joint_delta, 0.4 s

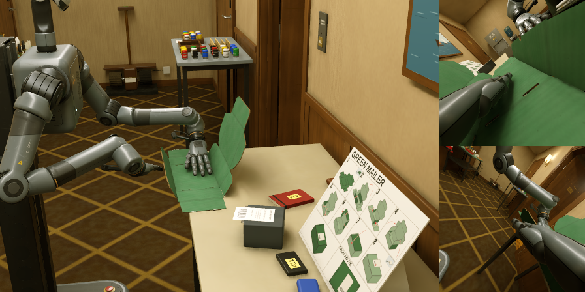R joints -26 30 -22 138 48 -65 -43, 324 -96 807, 7 18 -98, 35 92 19, 28, tips 58 103 74, 33 143 97, 6 153 101, -22 144 97. L joints 20 24 -21 86 77 -74 -70, 530 83 765, 2 -25 -97, -2 97 -25, 29, tips 58 -103 74, 33 -143 97, 6 -154 101, -22 -143 98. Torso joints 663. Base. Camera 376 -1782 1605, 12 93 -36, 99 -14 -2

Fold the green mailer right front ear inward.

R483542570505577488468500t501500500i500499500m500500500r500500500 L506502483493475497515485i499505505m500513513r500502502 B500500500
